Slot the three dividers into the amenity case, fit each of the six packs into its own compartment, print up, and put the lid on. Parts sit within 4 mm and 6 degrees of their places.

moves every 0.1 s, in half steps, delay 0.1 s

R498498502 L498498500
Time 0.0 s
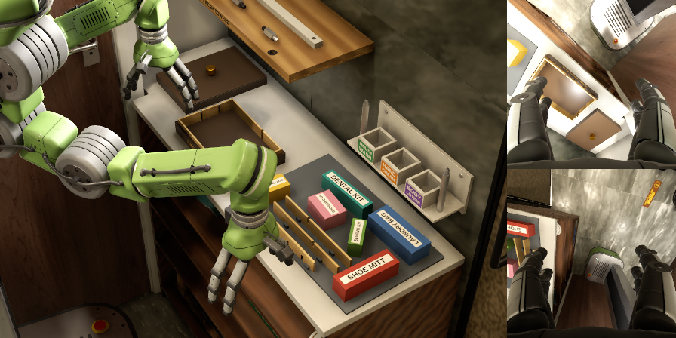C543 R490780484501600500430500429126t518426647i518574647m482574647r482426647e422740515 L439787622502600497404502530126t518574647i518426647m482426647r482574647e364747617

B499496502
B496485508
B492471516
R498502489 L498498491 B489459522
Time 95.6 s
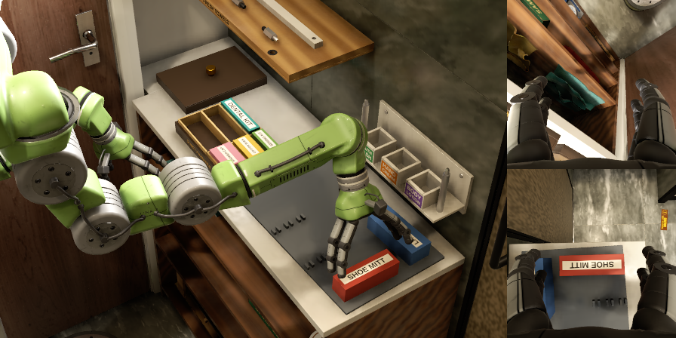C543 R548817528524589461415500447126t518418642i518582642m482581642r482418642e461768525 L417846624532593519407527523126t518574647i518426647m482426647r482574647e332801574

R502538492500498500500
R501534494
R498528498
R498518500500500498500
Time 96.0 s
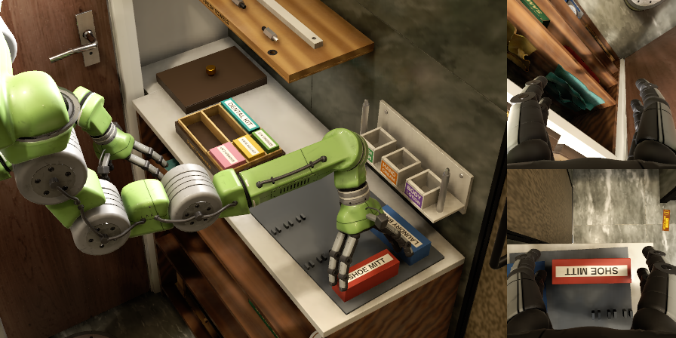C543 R549824527524589461415499447126t518418642i518582642m482581642r482418642e461771524 L417846624532593519407527523126t518574647i518426647m482426647r482574647e332801574

R498510500
hold
hold
Rt500504503i500496502m500497502r500503502
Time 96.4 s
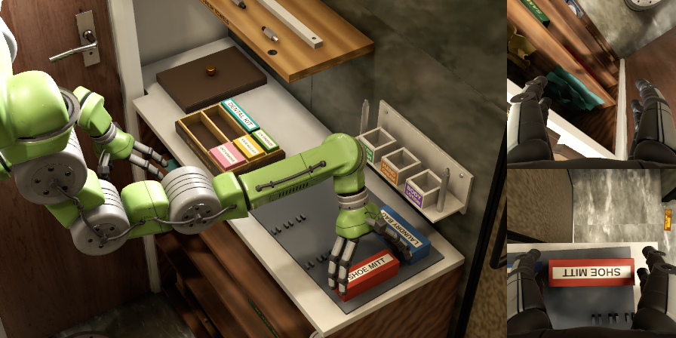C543 R548826527524589461415500447126t518418642i518582642m482581642r482418642e461772524 L417846624532593519407527523126t518574647i518426647m482426647r482574647e332801574

Rt500506504i500494503m500495503r500505503
Ri500494503m500495503
Rt500504502i500495503m500494503r500505503
Ri500496502r500505502
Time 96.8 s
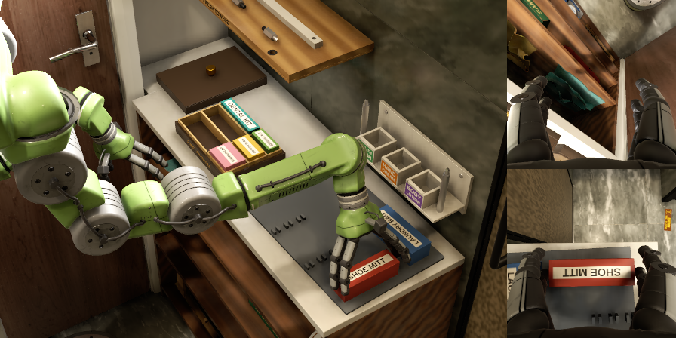C543 R549826527525589461415500447126t518424646i518576645m482577645r482423645e461772524 L417846624532593519407527523126t518574647i518426647m482426647r482574647e332801574

Rt500502500m500499500r500501500
Rt500499499m500497501r500503501
Rt500502500i500493502m500491503r500509503
Rt500506502i500487504m500485505r500515505
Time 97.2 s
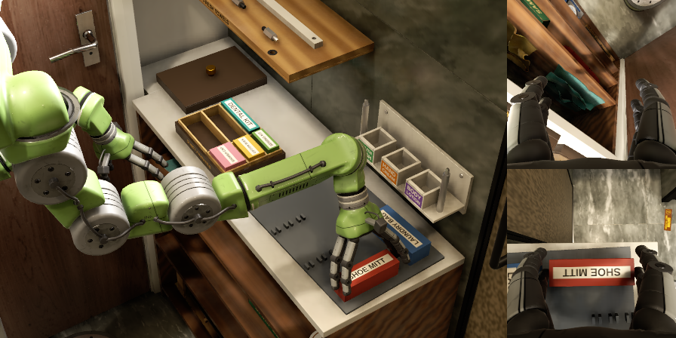C543 R549826527525589461415500447126t518425646i518573647m482576645r482423645e461772524 L417846624532593519407527523126t518574647i518426647m482426647r482574647e332801574

Rt500508502i500486504m500483505r500517505
Rt500499500i500505498m500498501r500502501
R498492500i500510497r500502501
R498486500
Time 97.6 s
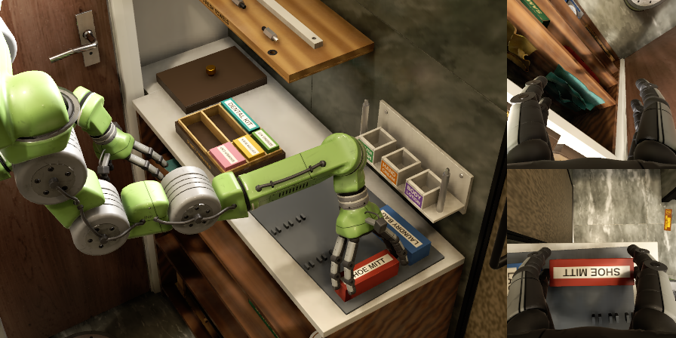C543 R549825527525589461415500447124t518428647i518569648m482575646r482424645e461772524 L417846624532593519407527523126t518574647i518426647m482426647r482574647e332801574

R498484500m500497501r500504502
R498486500
R498490500m500496501r500505502
Rm500495502r500506502
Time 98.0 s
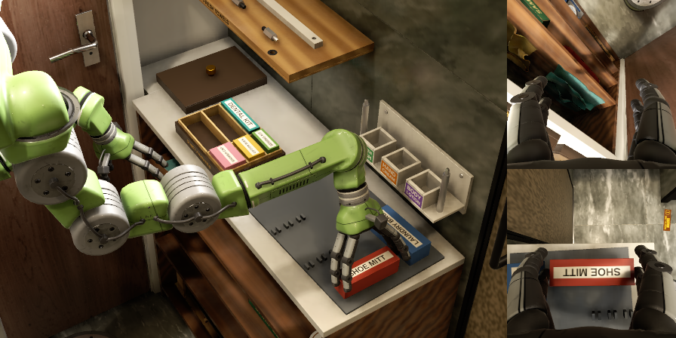C543 R549823527525589461415500447126t518427646i518573647m482576645r482424646e461771524 L417846624532593519407527523126t518574647i518426647m482426647r482574647e332801574

hold
Rm500494502r500506502
R498496500m500493503r500506503
R498488500r500507503
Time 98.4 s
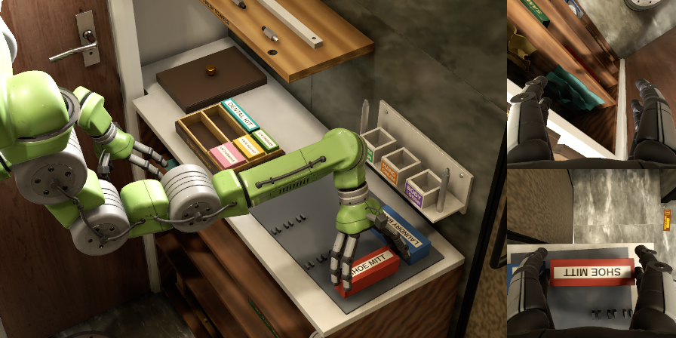C543 R549823527525589461415500447126t518427646i518573647m482575646r482425646e461771524 L417846624532593519407527523126t518574647i518426647m482426647r482574647e332801574

R496478499m500493503
R493458507500498500500m500492503
R486440518500492500500r500508503
R474442540500484498500m500491503
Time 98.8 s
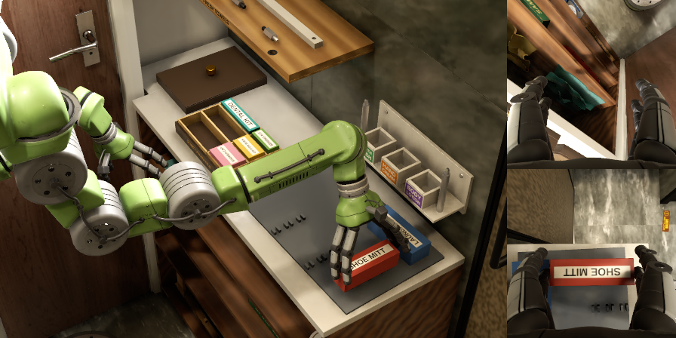C543 R548816528525589462416500446126t518427646i518573647m482575646r482425646e461769524 L417846624532593519407527523126t518574647i518426647m482426647r482574647e332801574

R459458559500478498500r500509503
R448476577500472498500m500490503
R442486586500468498500r500510503
R441492590501466496500
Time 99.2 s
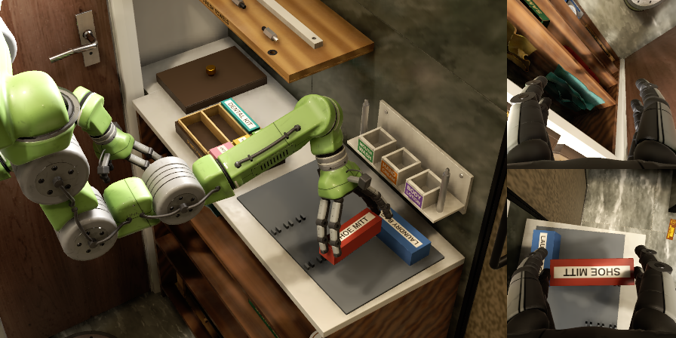C543 R540809542533588467427502431126t518427646i518573647m482574646r482425646e453769527 L417846624532593519407527523126t518574647i518426647m482426647r482574647e332801574

R441492590501466496500
R441494590500466498500m500490504r500510503
R441494590500466498500
R439494590501466496500m500489504r500511503
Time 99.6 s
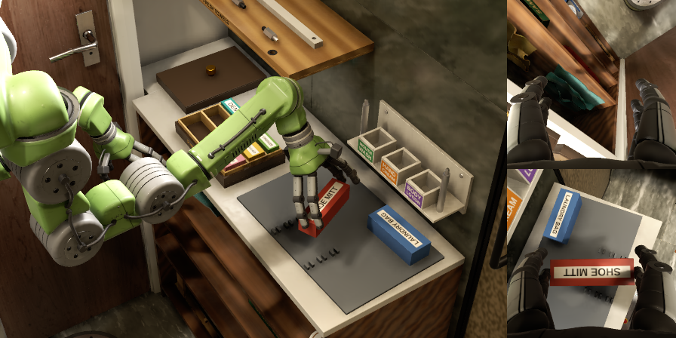C543 R528807561543587477447504416126t518427646i518573647m482575646r482426646e443772530 L417846624532593519407527523126t518574647i518426647m482426647r482574647e332801574

R439494590501466496500
R439496590500464498500m500488504
R441498590500464498500
R441498590501466496500m500487504r500511504
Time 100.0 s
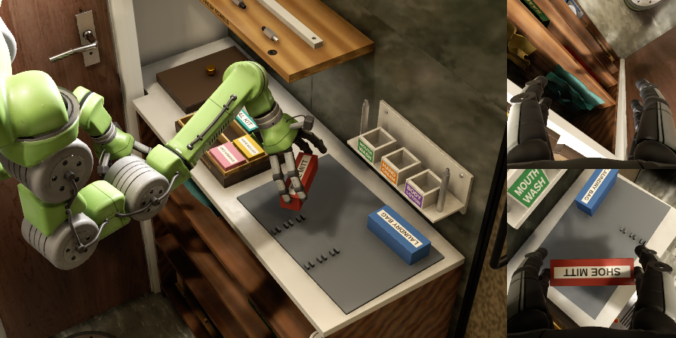C543 R516807581549586488470504405126t518427646i518573647m482575646r482426646e435774533 L417846624532593519407527523126t518574647i518426647m482426647r482574647e332801574

R438498592501466496500
R439500590501466496500m500487504
R439502590501464496500m500487504r500512504
R439504590500464498500
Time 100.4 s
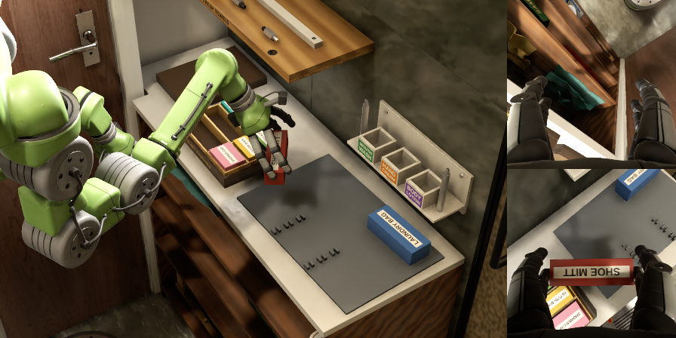C543 R502807604554584503498504400126t518427646i518573647m482574646r482425646e429775539 L417846624532593519407527523126t518574647i518426647m482426647r482574647e332801574

R439502590500466498500r500513505
R439502590501466496500
R439504590499464496500m500487504r500514505
R439504590499464496500
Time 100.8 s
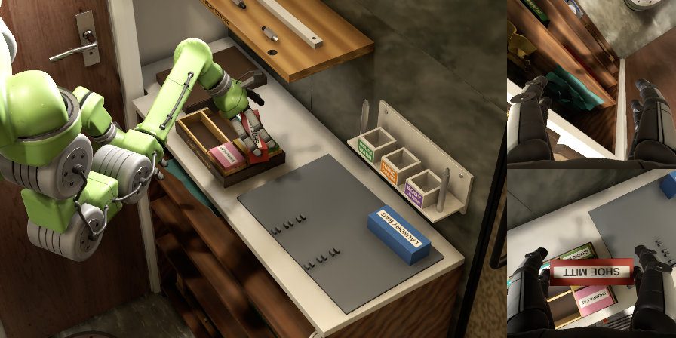C543 R491808621554583514520503402126t518427646i518573647m482574646r482425646e427775544 L417846624532593519407527523126t518574647i518426647m482426647r482574647e332801574

R439506588501466496500
R442506584501466496500r500515504
R445506579499468496500
R459506561500476498500m500486504r500515504
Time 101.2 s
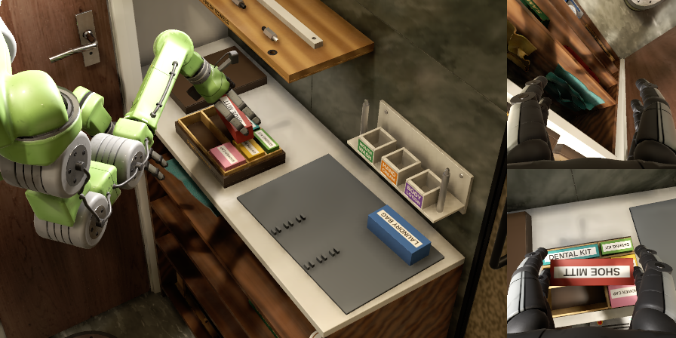C543 R479809641551582525544501410126t518427646i518573647m482574646r482426646e423773552 L417846624532593519407527523126t518574647i518426647m482426647r482574647e332801574

R471508541500482498500
R486508520
R495510505r500515504
R500506498
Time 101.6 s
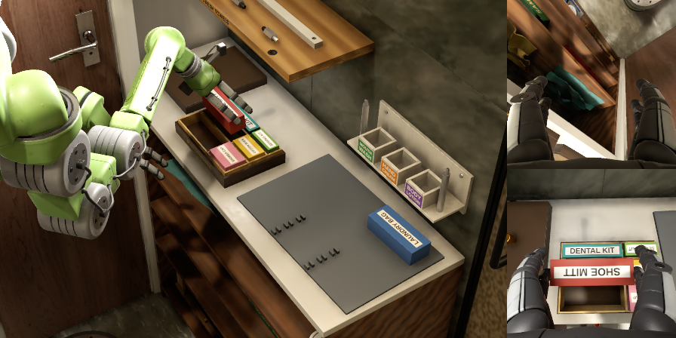C543 R473811649550581530553499415126t518427646i518573647m482574646r482426646e422772557 L417846624532593519407527523126t518574647i518426647m482426647r482574647e332801574

Rm500485505r500515505
hold
R498498498r500515505
hold
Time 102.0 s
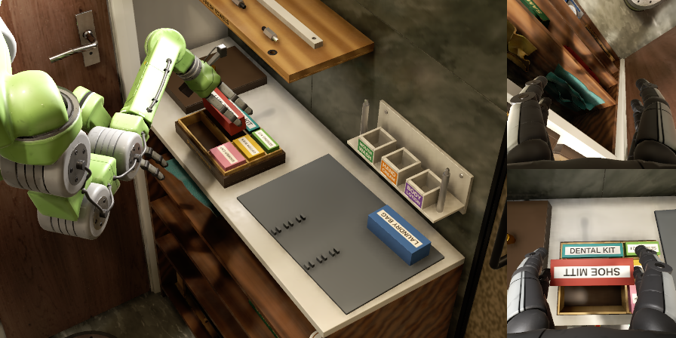C543 R474812649549581530553500415126t518427646i518573647m482574646r482426646e422773557 L417846624532593519407527523126t518574647i518426647m482426647r482574647e332801574

Rm500484505r500516505
hold
hold
R501498496
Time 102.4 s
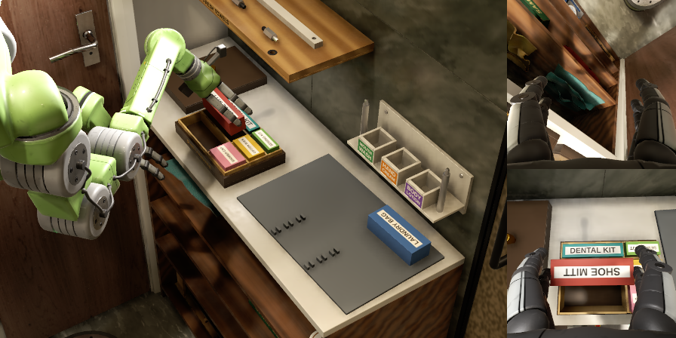C543 R473812649549581530553500415126t518427646i518573647m482574646r482426646e422773557 L417846624532593519407527523126t518574647i518426647m482426647r482574647e332801574

hold
R501498496m500483505
Rr500517504
hold
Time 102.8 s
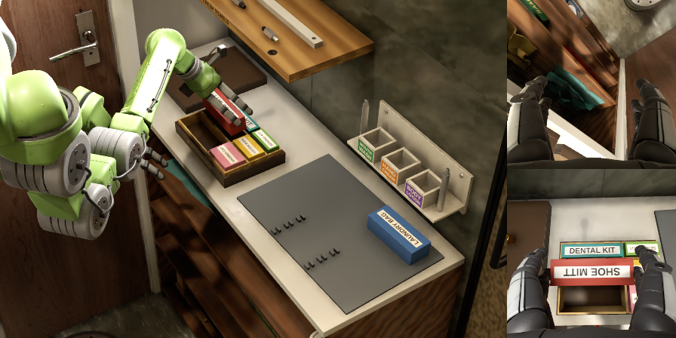C543 R474812649549581530553500415126t518427646i518573647m482574646r482426646e422773556 L417846624532593519407527523126t518574647i518426647m482426647r482574647e332801574

hold
R498502498502498500500
R496506497504498501500m500482505r500517505
R499508496
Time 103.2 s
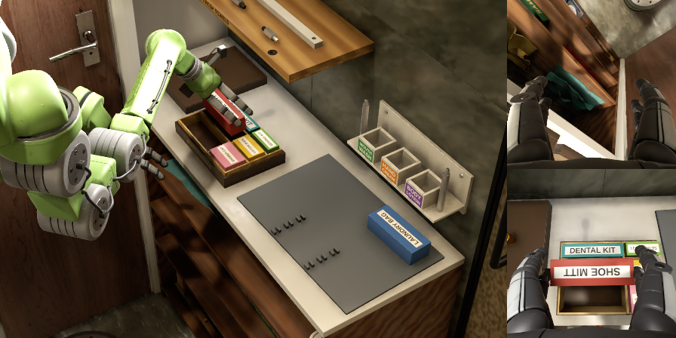C543 R474813649549581531553501415126t518427646i518573647m482574646r482427646e422773556 L417846624532593519407527523126t518574647i518426647m482426647r482574647e332801574

R499508496
R498510498
R498512498
R496510497
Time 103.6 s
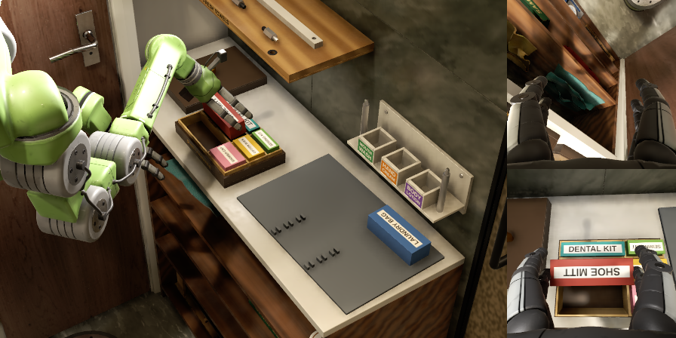C543 R473815649549581532553501415126t518427646i518573647m482574646r482426646e422775555 L417846624532593519407527523126t518574647i518426647m482426647r482574647e332801574

R497510495500500502500
R500512498496500507500r500518506
R506512501491500513500m500482504
R507512506487500512500
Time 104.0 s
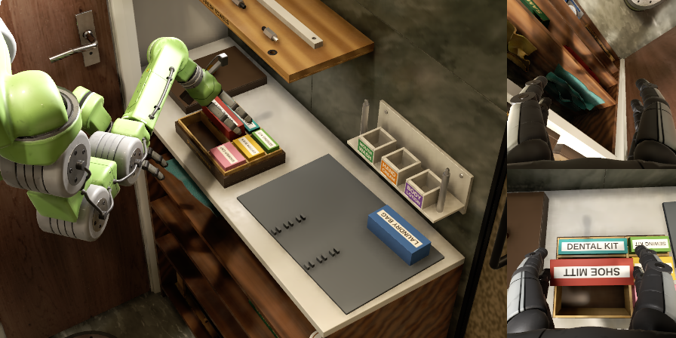C543 R473818649546583530553501415126t518427646i518573647m482573646r482426646e422775555 L417846624532593519407527523126t518574647i518426647m482426647r482574647e332801574

R505514505488500508500
R502514502489500502500
R498508500495500497500m500482505
R496502497r500519505
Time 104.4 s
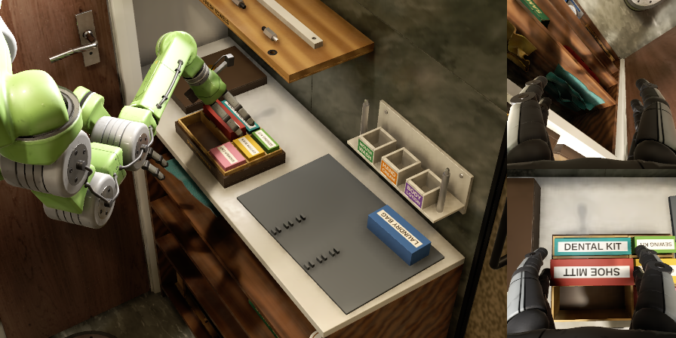C543 R474821650543587523553496415126t518427646i518573647m482573646r482426646e425770562 L417846624532593519407527523126t518574647i518426647m482426647r482574647e332801574

R499500496
R501498496500500500500r500520505
R500498498
Rm500482506
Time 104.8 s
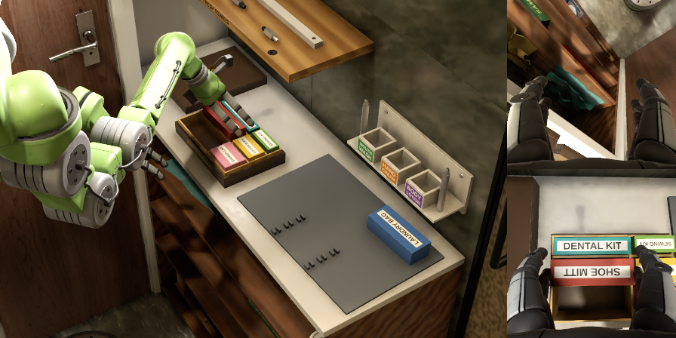C543 R474821650543587523553496415126t518427646i518573647m482573646r482427647e425770561 L417846624532593519407527523126t518574647i518426647m482426647r482574647e332801574

hold
Rm500481506
Rt500495497i500506497m500487504r500512503
Rt500490495i500510495m500493502r500506501
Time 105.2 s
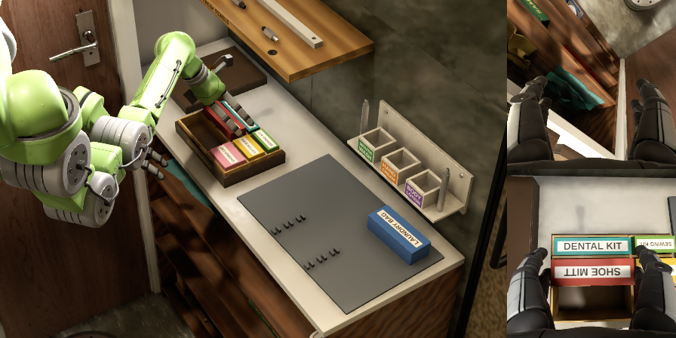C543 R474822650543587523553496415126t518426646i518574646m482574646r482427647e425770562 L417846624532593519407527523126t518574647i518426647m482426647r482574647e332801574

Ri500509495m500495501r500504500
R498496498m500497500r500502500
R498494498m500498500r500501500
R498492498m500500499r500500499
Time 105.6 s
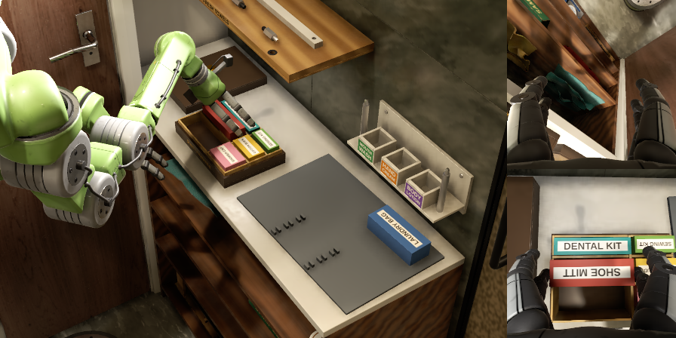C543 R474821650543587523553496415126t518417642i518582642m482575645r482425645e425770562 L417846624532593519407527523126t518574647i518426647m482426647r482574647e332801574

R500488498m500501499r500499499
R501482496m500502499r500497499
R502472490502504502500t500502501i500499501m500501500r500499500
R506462481505510503500m500503500r500498500
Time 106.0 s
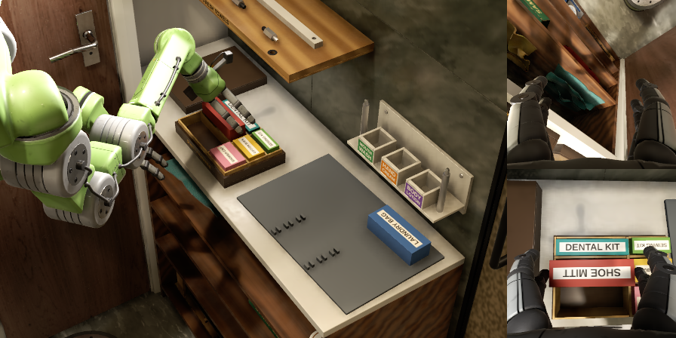C543 R474819650543587523553496415126t518417641i518583642m482577644r482423643e425769562 L417846624532593519407527523126t518574647i518426647m482426647r482574647e332801574

R517462467511522506500m500504499r500497499
R527478446518538510500
R535488430523550515500m500502499r500497499
R541492419527556516500
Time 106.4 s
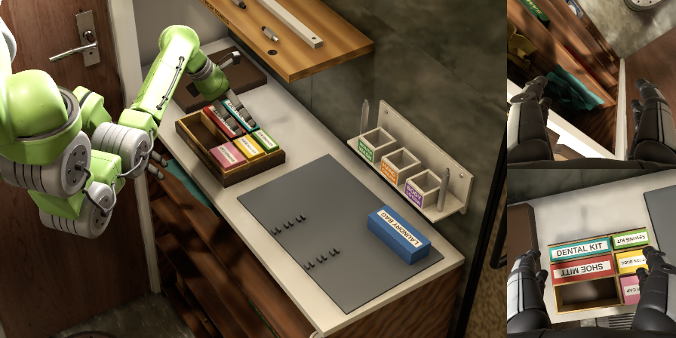C543 R478813641543587523535508407126t518418642i518582642m482580643r482420643e425771557 L417846624532593519407527523126t518574647i518426647m482426647r482574647e332801574

R543492417529558518500
R545496417529560518500
R547496418527560518500
R549496418527560518500
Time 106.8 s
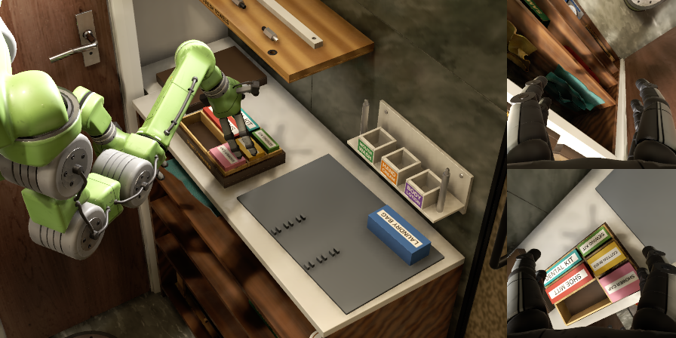C543 R487812624542588524491531405126t518419642i518582642m482581643r482418642e427778544 L417846624532593519407527523126t518574647i518426647m482426647r482574647e332801574

R553496419527560518500
R555498419527560518500
R557498420527560518500
R561498423527560518500
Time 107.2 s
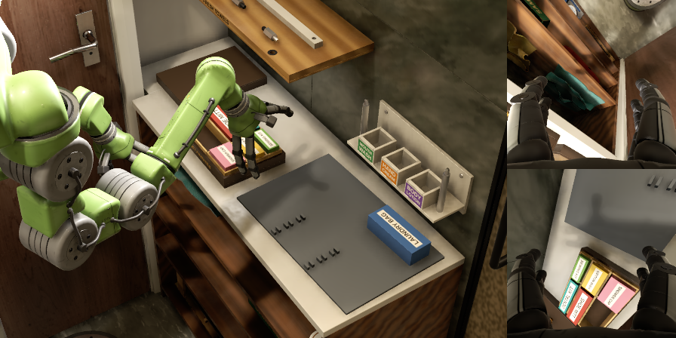C543 R498811607541588525448544427126t518419642i518582642m482581643r482418642e429782535 L417846624532593519407527523126t518574647i518426647m482426647r482574647e332801574

R564500425527560518500
R566502426527560518500
R568502426527560518500
R572502429527560518500
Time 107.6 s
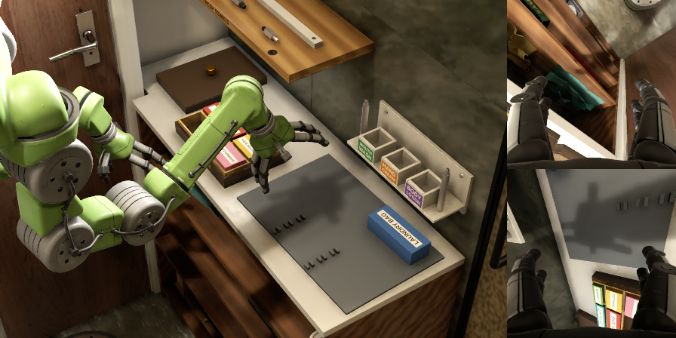C543 R512811591540588525418547466126t518419642i518582642m482581643r482418642e433785529 L417846624532593519407527523126t518574647i518426647m482426647r482574647e332801574

R576504430527560518500
R577504432527560518500
R581504433527560520500
R583504433527560520500
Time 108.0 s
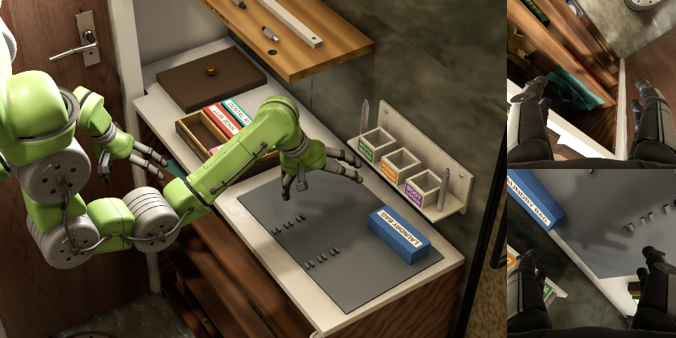C543 R528813577539588526408536515126t518419642i518582642m482581643r482418642e441786525 L417846624532593519407527523126t518574647i518426647m482426647r482574647e332801574

R585506434527560518500e552484484
R587508436527560518500e553478482
R584506438525560517500
R581506441523556515500
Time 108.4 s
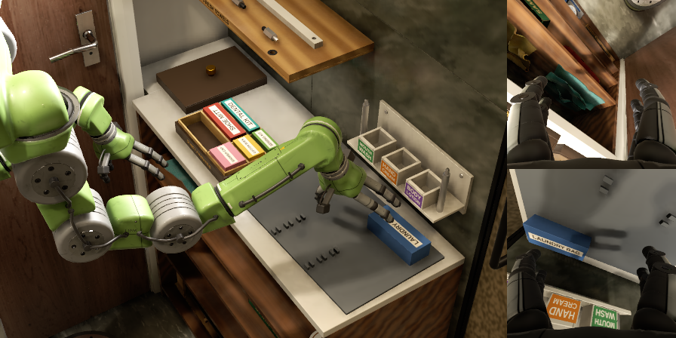C543 R547814563538589526421516559126t518419642i518582642m482581643r482418642e452782521 L417846624532593519407527523126t518574647i518426647m482426647r482574647e332801574

R567508452520546512500
R545510468514532509500
R524508482507518506500
R510506492502508500500
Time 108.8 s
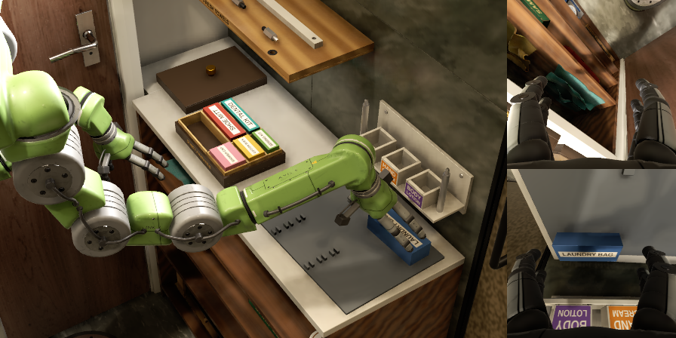C543 R559817554537589527441500581126t518419642i518582642m482581643r482418642e462778518 L417846624532593519407527523126t518574647i518426647m482426647r482574647e332801574

R500504498
hold
hold
hold
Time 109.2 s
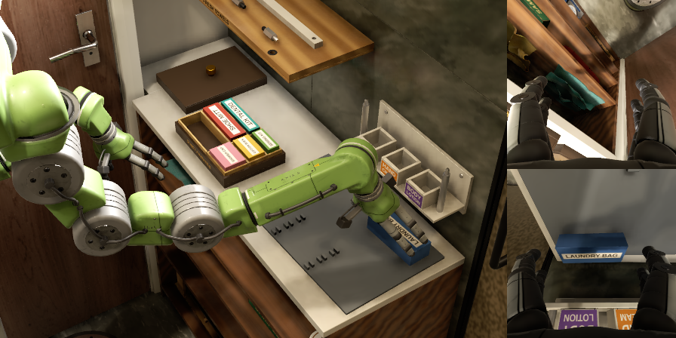C543 R560818553538589526442500582126t518419642i518582642m482581643r482418642e463778518 L417846624532593519407527523126t518574647i518426647m482426647r482574647e332801574

hold
R498498502
R495498503
hold
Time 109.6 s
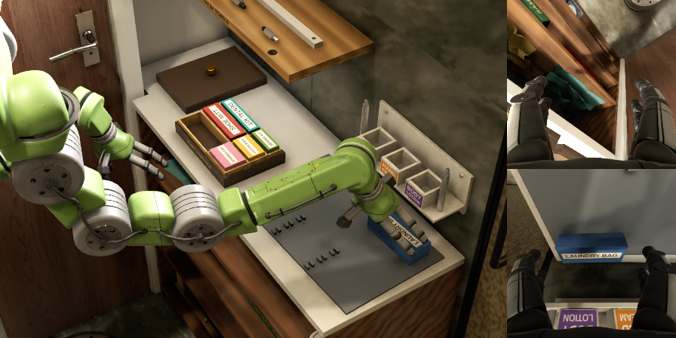C543 R560818553538589526442500582126t518419642i518582642m482581643r482418642e463778518 L417846624532593519407527523126t518574647i518426647m482426647r482574647e332801574

hold
hold
R507502506
R514508509
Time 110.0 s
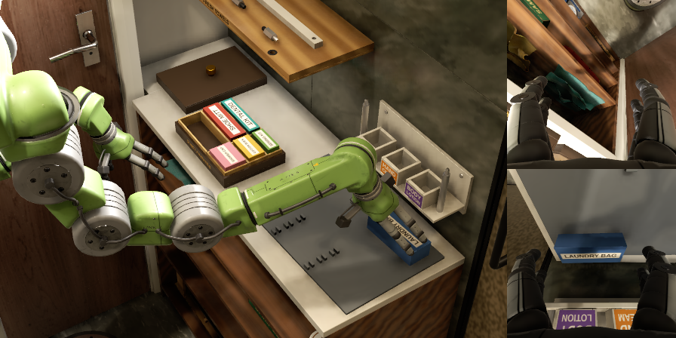C543 R560818553538589526442500582126t518419642i518582642m482581643r482418642e463778518 L417846624532593519407527523126t518574647i518426647m482426647r482574647e332801574

R522516515
R523520515502500500500
R518524512
R509522506
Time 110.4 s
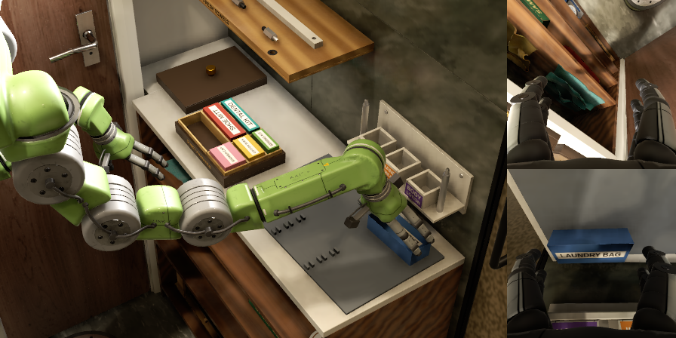C543 R565823557537589527442499582126t518419642i518582642m482581643r482418642e468775520 L417846624532593519407527523126t518574647i518426647m482426647r482574647e332801574

R502518502
R498512500
hold
hold
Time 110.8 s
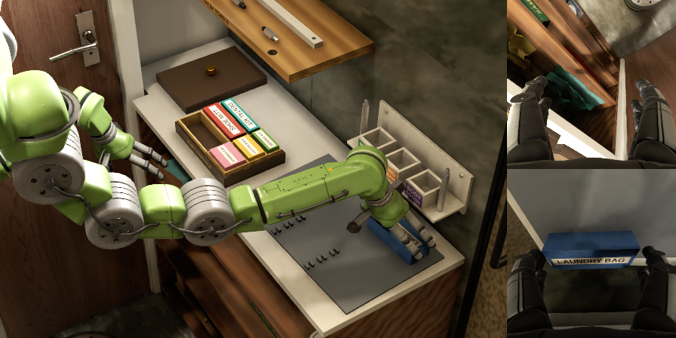C543 R566826557537589527442499582126t518419642i518582642m482581643r482418642e468776520 L417846624532593519407527523126t518574647i518426647m482426647r482574647e332801574

hold
Rt500506503i500493503m500494503r500506503
hold
Rt500505503i500494503
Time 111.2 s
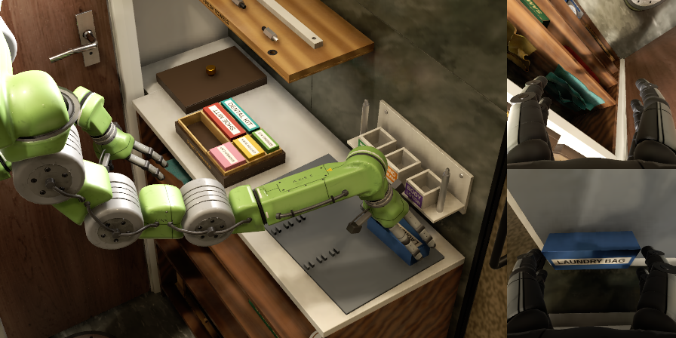C543 R566826557537589527442499582126t518423645i518577644m482578645r482422644e468776520 L417846624532593519407527523126t518574647i518426647m482426647r482574647e332801574

Ri500497502m500496502r500504502
Rt500497498i500502499r500504502
Rt500499499i500498501r500502501
Rt500504501i500492503m500493502r500506502
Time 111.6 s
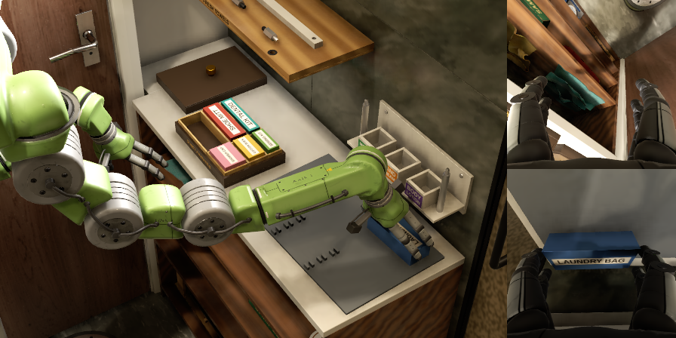C543 R566826557537589527442500582126t518422644i518577645m482574646r482426646e468776520 L417846624532593519407527523126t518574647i518426647m482426647r482574647e332801574

Rt500512505i500483506m500484505r500515505
Rt500512505i500483506m500484505r500515505
Ri500485504m500490502r500510502
R498496500t500508503i500489503m500499499r500501500
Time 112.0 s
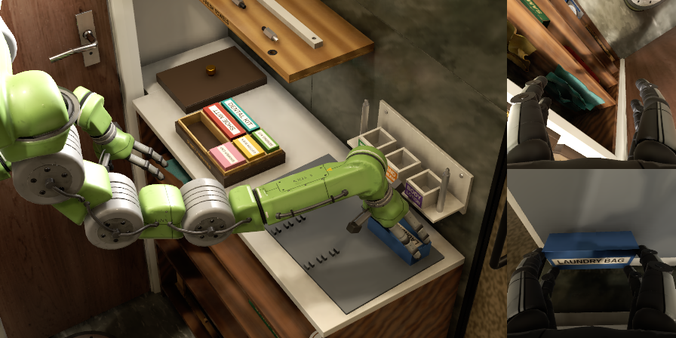C543 R566825557538589527442500582126t518425646i518573647m482560651r482439651e468776520 L417846624532593519407527523126t518574647i518426647m482426647r482574647e332801574

R498492500t500506502i500491502m500504498r500496498
R498486500t500505502i500494502m500507498r500494498
R498482500t500504501i500494502m500506498r500494498
R498486500i500495502m500505499r500495499
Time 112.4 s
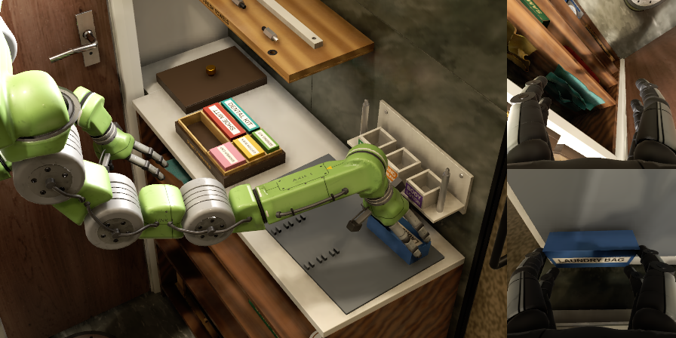C543 R566824557538589527442500582126t518425646i518574646m482563649r482436649e468776520 L417846624532593519407527523126t518574647i518426647m482426647r482574647e332801574

R498492500t500503501m500504499r500496499
Rm500503499r500497499
Ri500495501m500502499r500498499
Rm500502499
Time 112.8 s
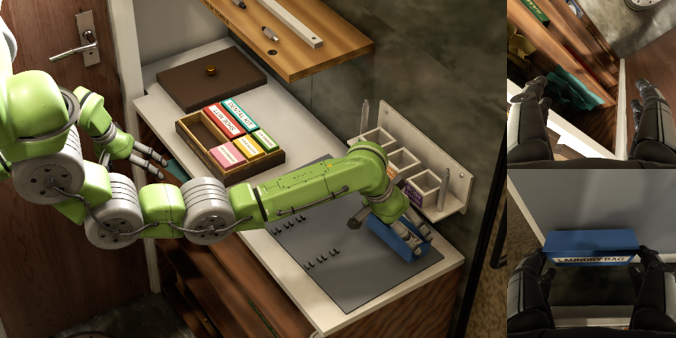C543 R566823557537589527442500582126t518424645i518574646m482568648r482431648e468775520 L417846624532593519407527523126t518574647i518426647m482426647r482574647e332801574

R494496499r500498500 Lt500494500i500506500m500506500r500494500
R489492496i500496502 Lt500489500i500511500m500511500r500489500
R481480494r500499500 Lt500489500i500512500m500512500r500488500
R472458496t500503501i500496502 Lt500491500i500511500m500511500r500489500
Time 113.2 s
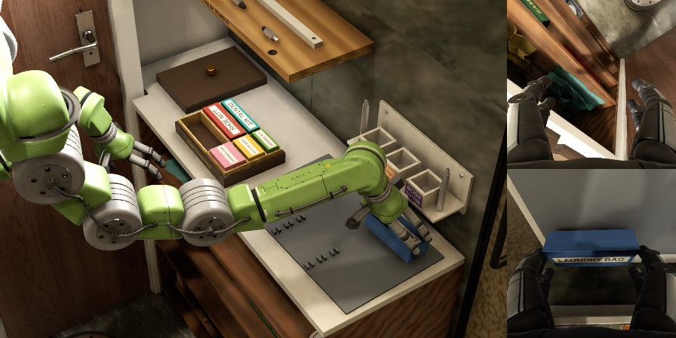C543 R564822556537589527442499582126t518424646i518575645m482569647r482429647e467776520 L417846624532593519407527523115t518566647i518434647m482434647r482566647e332801574

R460448508500500498500m500501500 Lt500493500i500511500m500511500r500489500
R445450528 Lt500495500i500511500m500511500r500489500
R432464543500500498500 Lt500495500i500511500m500511500r500489500
R421476555503500496500 Lt500494500i500511500m500511500r500489500
